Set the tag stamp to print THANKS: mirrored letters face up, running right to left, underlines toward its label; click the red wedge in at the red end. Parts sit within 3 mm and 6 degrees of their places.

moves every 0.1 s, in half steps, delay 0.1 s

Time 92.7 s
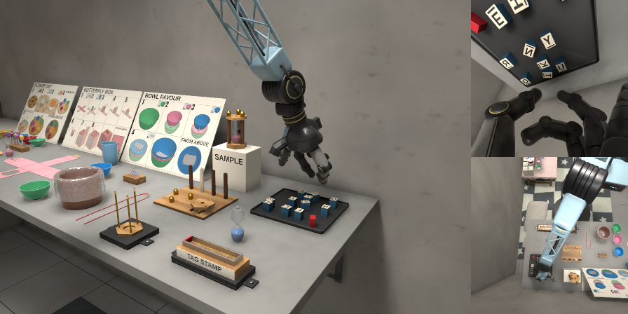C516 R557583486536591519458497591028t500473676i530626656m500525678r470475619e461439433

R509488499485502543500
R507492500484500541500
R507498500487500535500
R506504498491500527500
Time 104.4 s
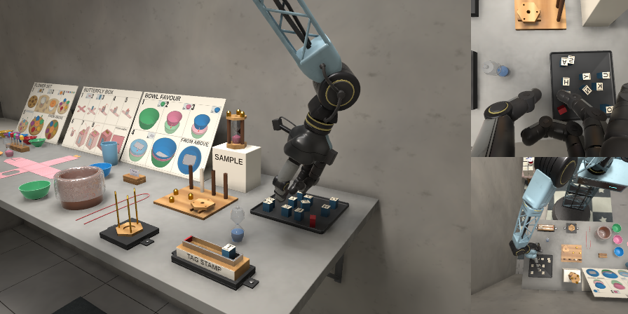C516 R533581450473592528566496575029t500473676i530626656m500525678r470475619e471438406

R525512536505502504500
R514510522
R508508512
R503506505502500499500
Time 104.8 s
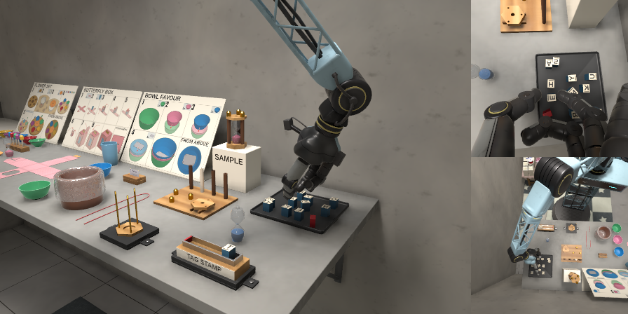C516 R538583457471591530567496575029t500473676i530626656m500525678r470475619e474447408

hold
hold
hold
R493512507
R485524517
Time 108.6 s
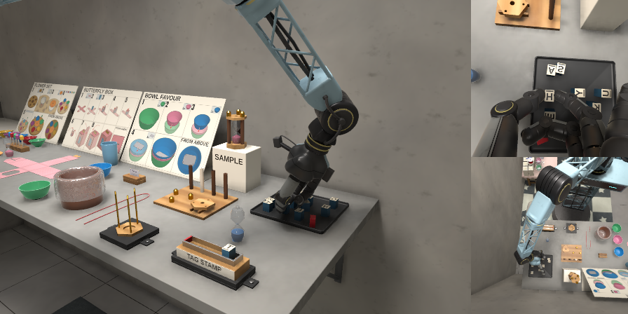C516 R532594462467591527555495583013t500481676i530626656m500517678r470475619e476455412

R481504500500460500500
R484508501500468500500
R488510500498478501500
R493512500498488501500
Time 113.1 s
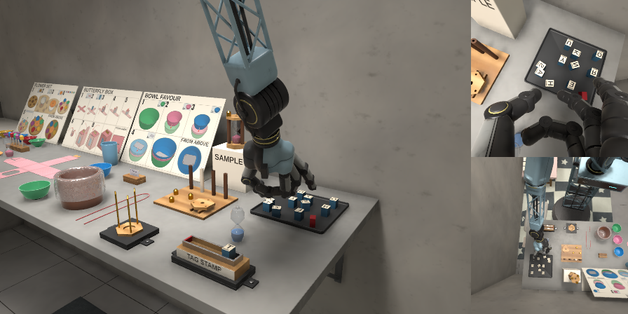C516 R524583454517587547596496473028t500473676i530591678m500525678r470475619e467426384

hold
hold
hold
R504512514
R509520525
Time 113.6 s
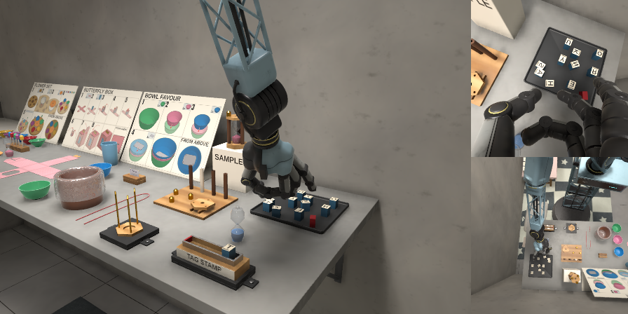C516 R524583454517587547596496472028t500473676i530591678m500525678r470475619e467426384

R513534535500498500500
R511540531
R507542522500498500500e512522519
R505540511e512520507
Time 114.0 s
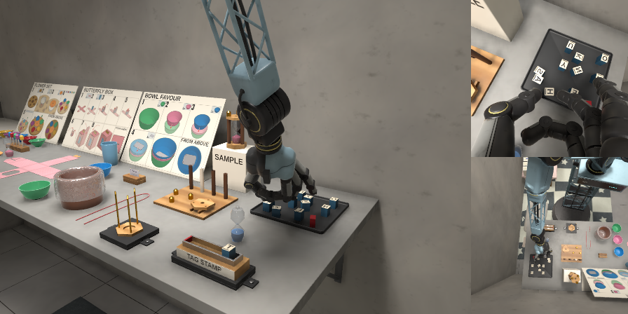C516 R526589460517587547596496473028t500473676i530591678m500525678r470475619e470432388

R502532503e508514497
R501526502e504508495
R500514500e500498496
R498510501e496492498
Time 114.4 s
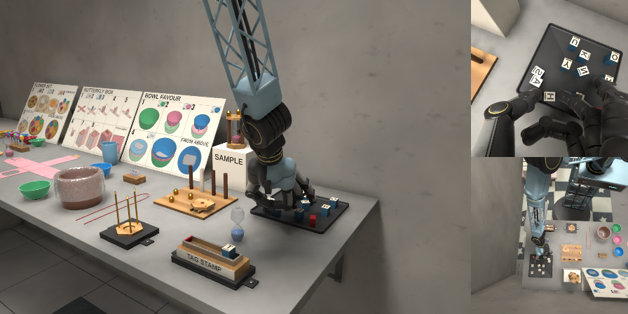C516 R527596461516587547596496473028t500473676i530591678m500525678r470475619e474439388

Re494488502
hold
hold
hold
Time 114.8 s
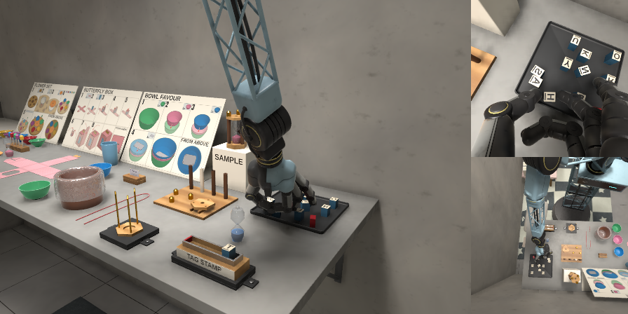C516 R527596462517587547596496473028t500473676i530591678m500525678r470475619e474439388

R501502497
R500502496
hold
hold
R500504500
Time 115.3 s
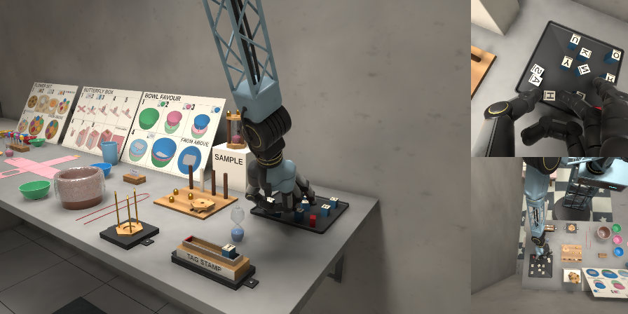C516 R527596461517587547596496473028t500473676i530591678m500525678r470475619e474439387

hold
hold
hold
Rt500506500m500494500
hold
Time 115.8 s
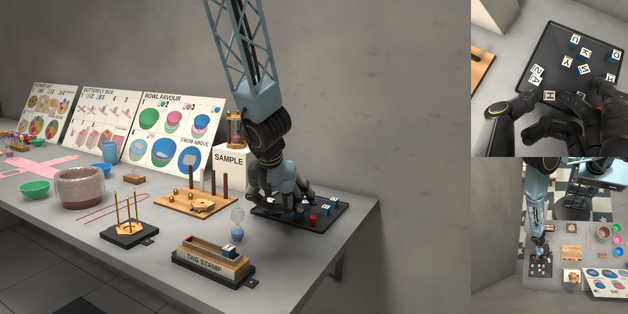C516 R527597461517587547596496473028t500473676i530591678m500525678r470475619e474439387

hold
hold
Rt500504500m500496500
Rt500505500m500495500
Rt500506500m500493499
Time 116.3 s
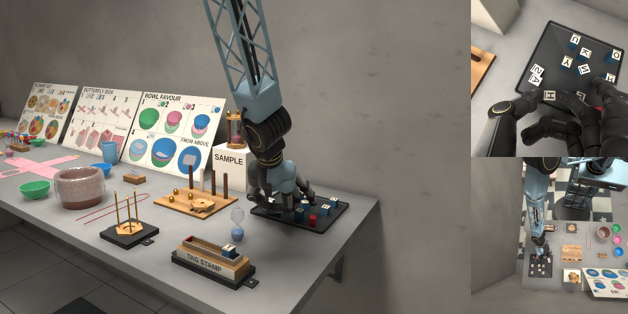C516 R527597461517587547596496473019t500478676i530591678m500520678r470475619e474439387

Rt500507499m500491498
Rm500490497
Rt500507498m500489496
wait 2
R500492500
R500476500
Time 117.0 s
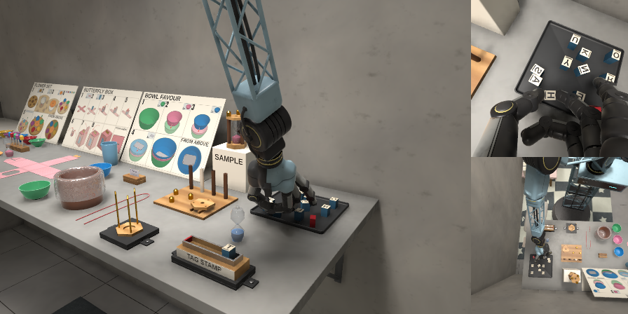C516 R527596461517587547596496473017t500480677i530591678m500520679r470475619e474439387

R496448498e465434523
R489428490500498500500e451414524
R476410473500490500500e439396516
R459406455500478500500e431394504
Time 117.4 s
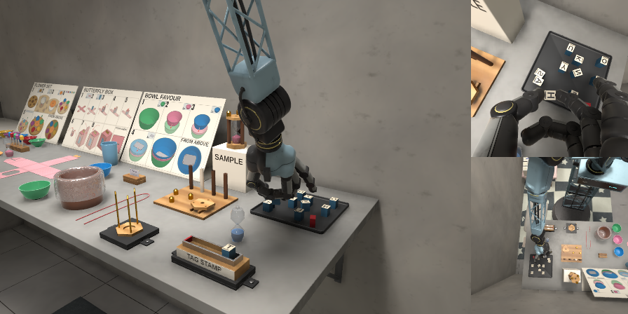C516 R525585460516587547597496474017t500480677i530591678m500520679r470475619e469430389

R443420437500464500500e435406487
R434440426500452500500e444426476
R429462419500444500500e457444470
R427474416500442500500e466458469
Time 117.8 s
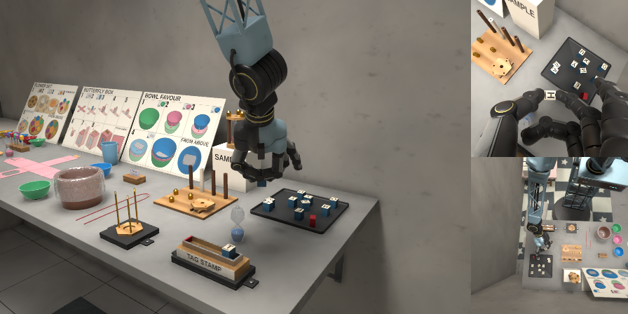C516 R514569447505586550600494500017t500480677i530591678m500520679r470475619e458414385

R424488415501440502500e473470470
R425496417501440502500
R428508418501440502500
R429516419498440501500
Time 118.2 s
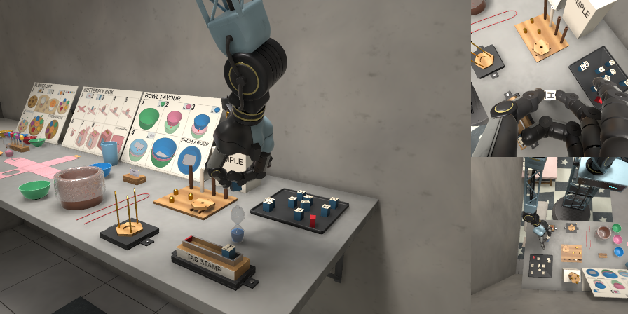C516 R498566430486586548591493540017t500480677i530591678m500520679r470475619e454409377

R431530423498438501500
R439542427501440502500
R454558439501452502500
R469566456499466503500
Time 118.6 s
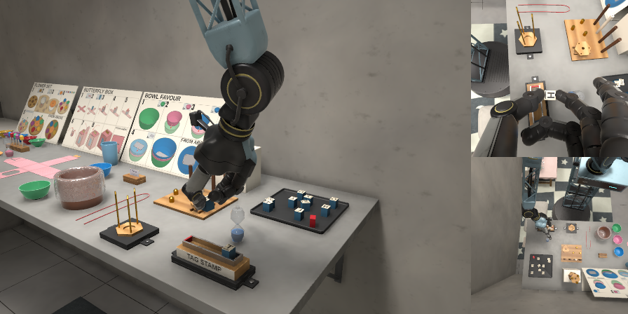C516 R485572415468586539568492573017t500480677i530591678m500520679r470475619e456411372

R484562475498482501500
R495548489
R501532494
R502520499
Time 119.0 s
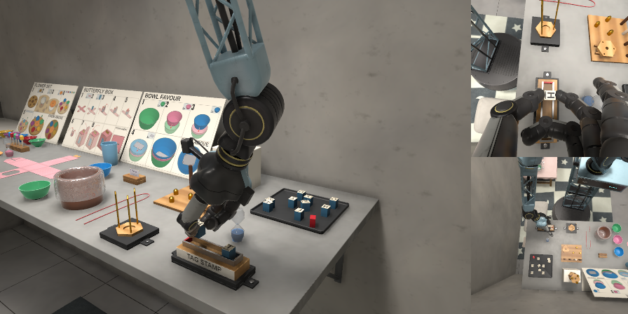C516 R482583410463586535559492580017t500480677i530591678m500520679r470475619e462419370

hold
R500504500
hold
hold
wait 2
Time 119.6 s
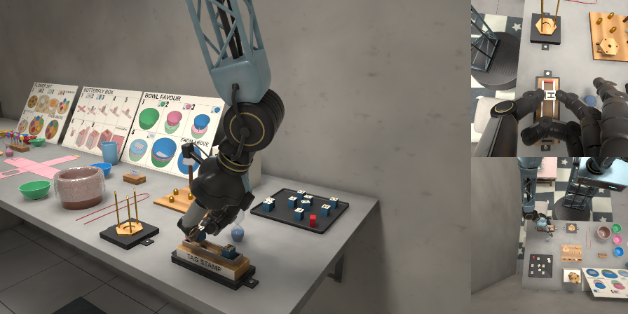C516 R482585410464586535559493580017t500480677i530591678m500520679r470475619e463421370

hold
R500504500498498501500
R502504499495498503500
R503506498493498504500
R505508497
R505512497
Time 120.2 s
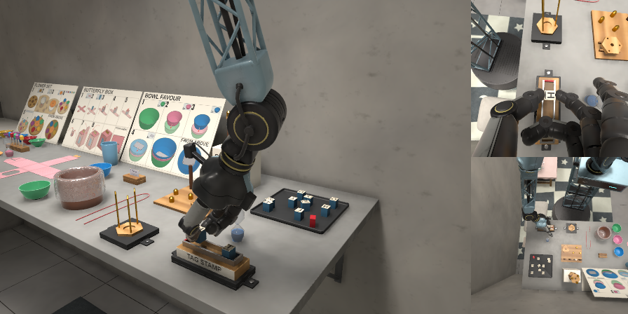C516 R483585409462587532559496581017t500480677i530591678m500520679r470475619e464422373

R505512497
R503512498
R502510499
R502510499
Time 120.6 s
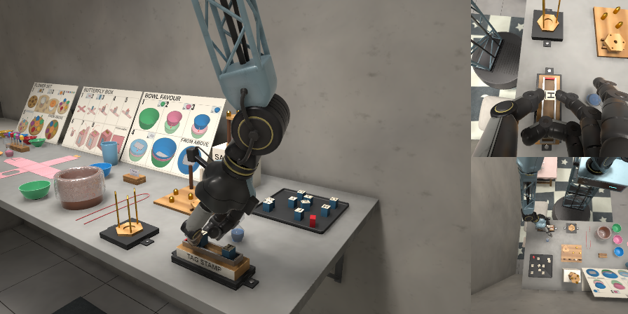C516 R483587409461587532558497581017t500480677i530591678m500520679r470475619e465424373

R502508499
R502508499
hold
R500506500
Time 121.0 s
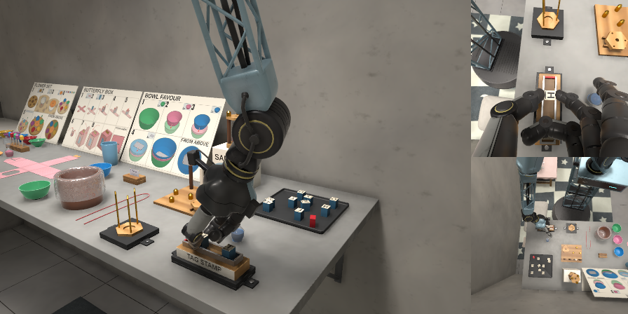C516 R484588408461587532558497581017t500480677i530591678m500520679r470475619e466425373

hold
hold
hold
Rt500487500m500507500
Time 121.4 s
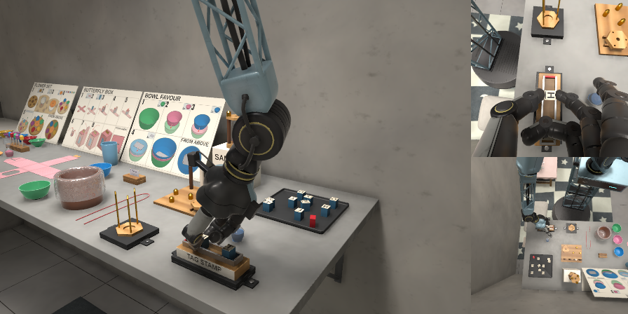C516 R484589408461587532558497581017t500480677i530591678m500520679r470475619e466425373

Rt500485499m500510500
Rt500487498
Rt500493499m500505500
Rt500502500m500498499
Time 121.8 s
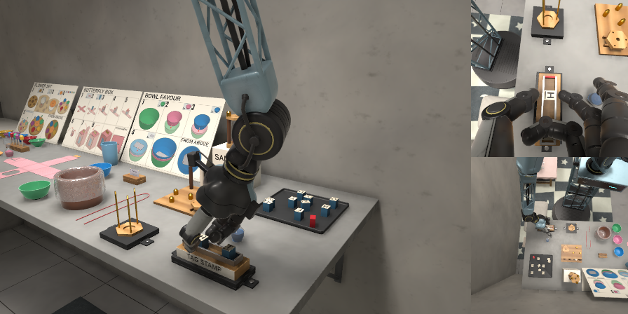C516 R484589408461587532558497581038t500467676i530591678m500528679r470475619e466425373

Rt500505500m500496499
Rt500506500
hold
Rt500503500
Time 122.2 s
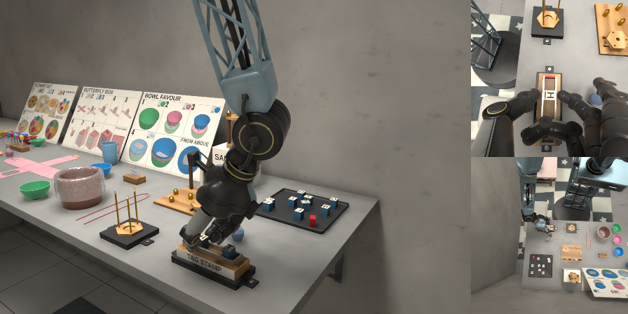C516 R484589408461587532558497581031t500471676i530591678m500526678r470475619e466425373

Rm500499500
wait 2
R501494502
R502486503
R502470503
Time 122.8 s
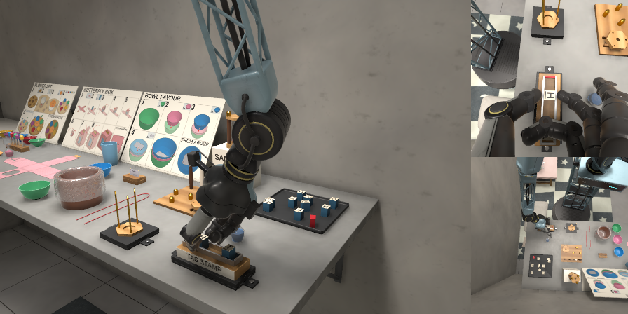C516 R484588408461587532558497581028t500473676i530591678m500525678r470475619e466425373

R501458502500502500500
R502444503500508500500
R502440506500518500500
R507444515500536500500
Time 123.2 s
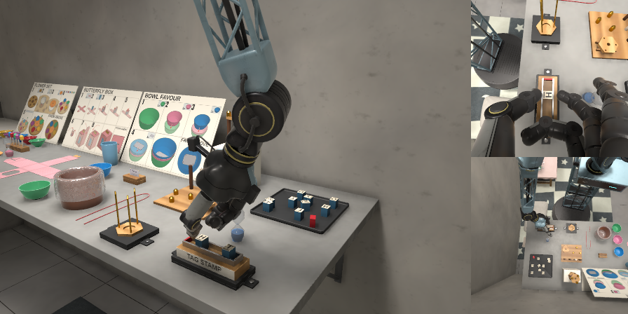C516 R484580409462587532560496580028t500473676i530591678m500525678r470475619e461418373

R512454526499554498500
R519466538499562498500
R523474547499562498500e459454507
R527482554499562498500
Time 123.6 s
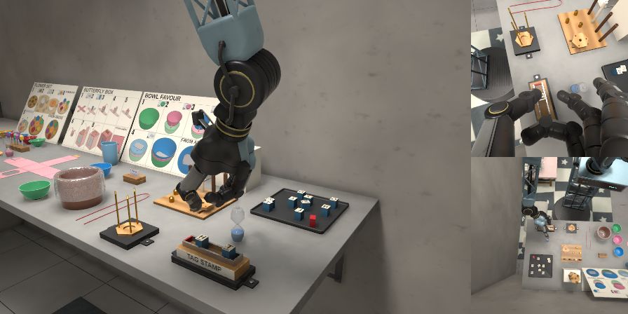C516 R487570414476587542583496556028t500473676i530591678m500524678r470475619e453408371

R532488560499562498500
R534496568497560499500
R540500574497560499500
R542506580498558497500
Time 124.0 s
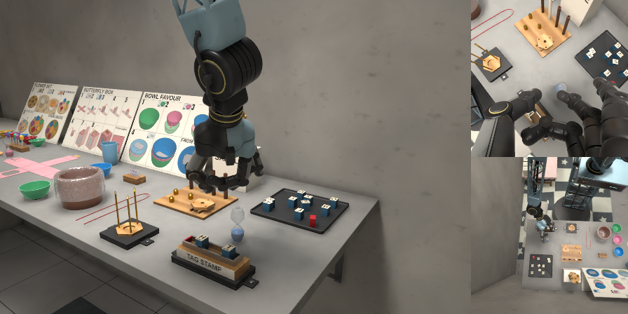C516 R494566426495588547599497515028t500473676i530591678m500524678r470475619e450404375

R543512582498558497500
R545518585497556499500
R548524590497554499500
R548532593498552497500
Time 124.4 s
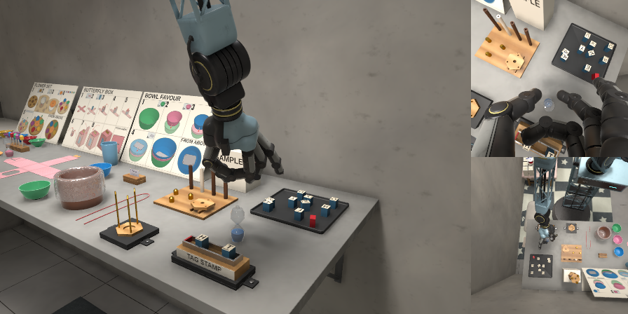C516 R503568443514589543597497475028t500473676i530591678m500524678r470475619e452406381

R546540587498550497500
R544546572497544499500
R535548563499534498500
R523542547499522498500
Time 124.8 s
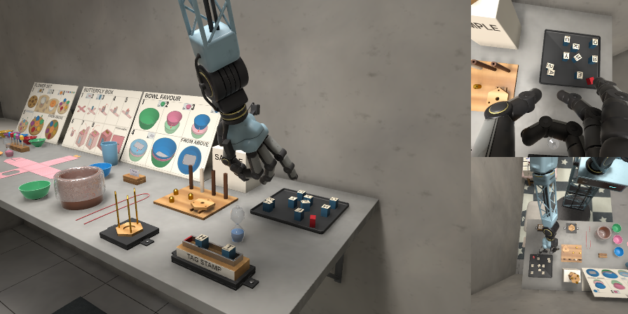C516 R513575459527590534582497443028t500473676i530591678m500524678r470475619e463420379

R515536524501510497500
R509526511
R503518505
R501508502
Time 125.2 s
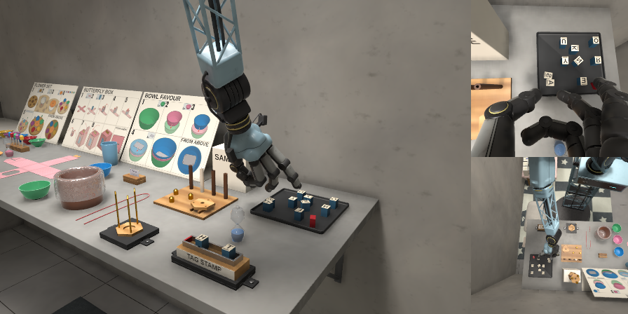C516 R516582466531590531576496435028t500473676i530591678m500524678r470475619e469430380

hold
hold
hold
R507512507e498496508
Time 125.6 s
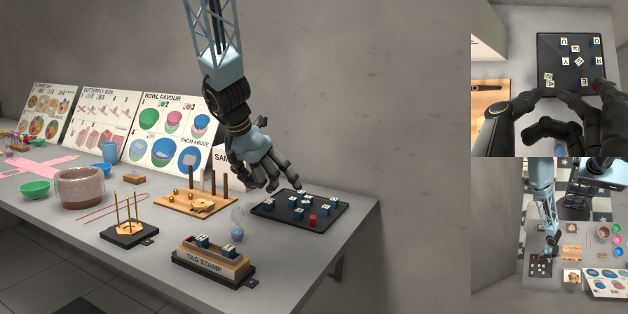C516 R517583466531590531576496435028t500473676i530591678m500524678r470475619e470431380

R517524515e505508516
R523538521e510520522
R522542519500502500500e513528520
R514542515
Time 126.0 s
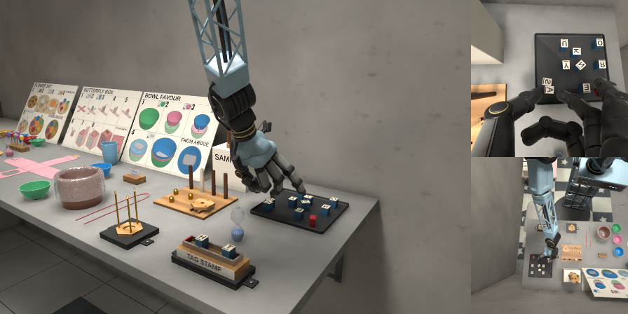C516 R520588469531590531576496435028t500473676i530591678m500524678r470475619e472435382

R507540507
R503532501
R500524500
R500514500
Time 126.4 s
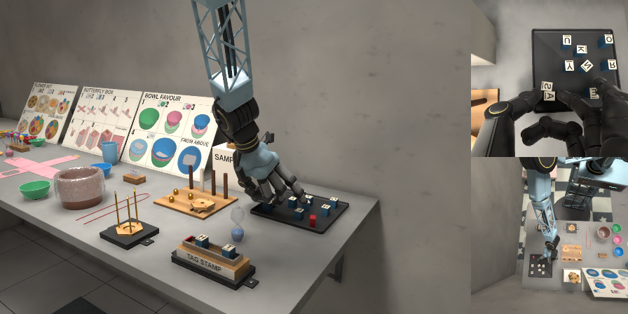C516 R522595471531590531576496435028t500473676i530591678m500524678r470475619e476443383

R498510501
hold
hold
hold
R500496500
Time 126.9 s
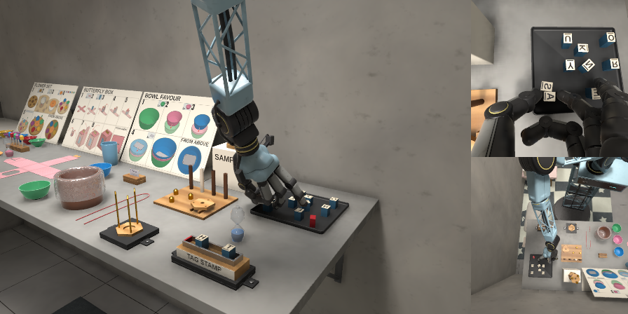C516 R522596471532590531576496435028t500473676i530591678m500524678r470475619e477445383

R499488498
R497472499
R497460499
R496454498
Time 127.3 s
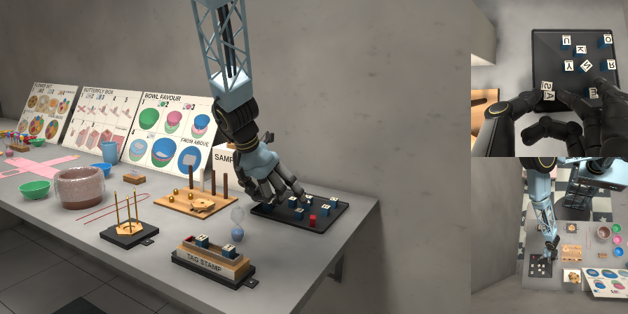C516 R522593470531590531576496435028t500473676i530591678m500524678r470475619e475442383

R492458491e469438501
R485466484
R478474476
R478488481
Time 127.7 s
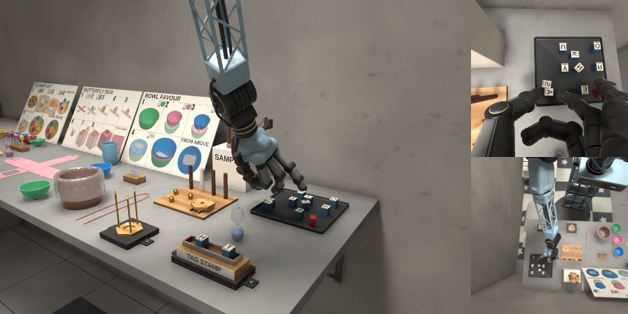C516 R520584469532590531576496435028t500473676i530591678m500524678r470475619e471433383

R484500486
R493508493
R495510496
R497506499
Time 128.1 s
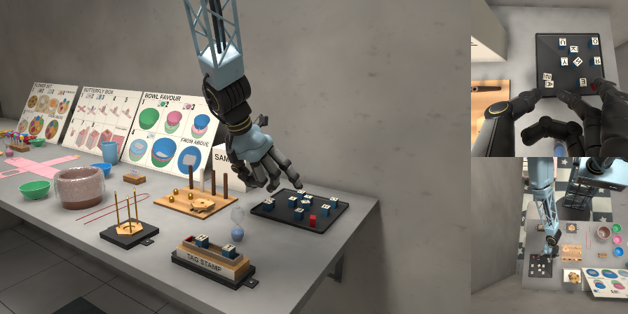C516 R517582466532590531576496435028t500473676i530591678m500524678r470475619e470431379

hold
hold
R508514509
R515524516
R520538520
